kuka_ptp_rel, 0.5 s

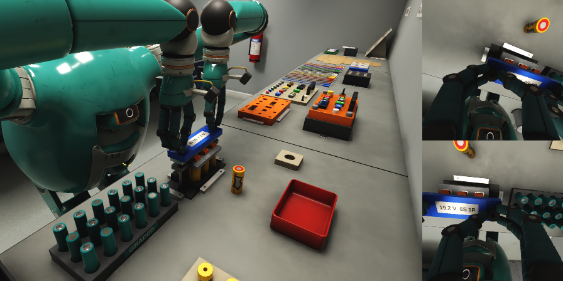R joints 137 58 -78 117 -64 89 -10, 393 -58 128, 0 1 -100, 15 -99 -1, 13, tips 0 -16 145, 12 14 146, -12 14 146. L joints 136 62 -78 119 -64 89 14, 393 78 127, 0 -1 -100, 30 -95 1, 13, tips 0 16 145, 12 -14 146, -12 -15 146. Torso joints 371. Base. Camera 680 -427 383, -44 76 -47, 86 52 4

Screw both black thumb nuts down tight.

R: PTP_REL {A1 6.77, A2 0.40, A3 -8.43, A4 -0.06, A5 2.64, A6 -4.91, A7 61.59}
R: GRIP(0.0)
R: SET_thumb({thumb_x 0.0, thumb_y -3.4, thumb_z 2.3})
R: SET_index({index_x 0.0, index_y 4.5, index_z 1.9})
R: SET_middle({middle_x 0.0, middle_y 2.6, middle_z 1.1})
L: PTP_REL {A1 -7.00, A2 -1.45, A3 8.96, A4 0.15, A5 -2.58, A6 5.29, A7 -61.60}
L: GRIP(0.0)
L: SET_thumb({thumb_x 0.0, thumb_y 2.5, thumb_z 1.3})
L: SET_index({index_x 0.0, index_y -1.7, index_z 1.0})
L: SET_middle({middle_x 0.0, middle_y -1.6, middle_z 0.1})
